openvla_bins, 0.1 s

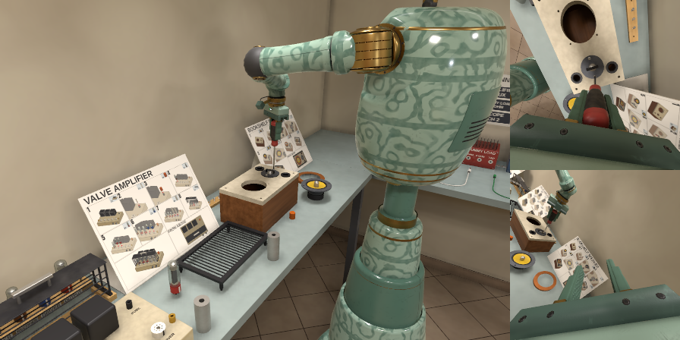R 531 -414 1607, -99 14 6, -13 -97 21, 42. L 79 -136 1424, -1 92 40, -47 -36 80, 29. Base. Camera 735, 0 -92 -40

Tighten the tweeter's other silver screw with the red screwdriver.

128 128 128 128 128 128 98 127 128 128 128 169 146 1 128 128 128
